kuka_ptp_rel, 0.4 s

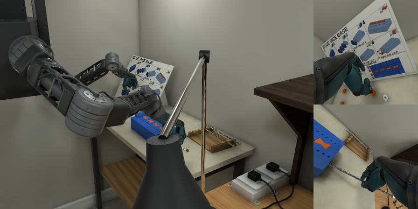R joints 42 70 -64 119 26 -69 62, 503 -356 65, 0 -22 -98, 99 -13 3, 1, tips 15 38 124, 25 52 126, 6 54 123, -10 43 56. L joints 22 21 -30 115 -7 -102 56, 537 198 120, 8 4 -100, -86 -50 -9, 14, tips 18 -27 106, 17 -68 107, 6 -43 75, -10 -40 66. Torso joints 428. Base. Camera -1 -1218 595, 42 84 -34, 90 -44 0

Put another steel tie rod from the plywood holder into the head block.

R: PTP_REL {A1 -1.18, A2 1.55, A3 0.56, A4 -4.76, A5 6.98, A6 12.54, A7 -5.06}
R: GRIP(0.0)
L: GRIP(14.0)
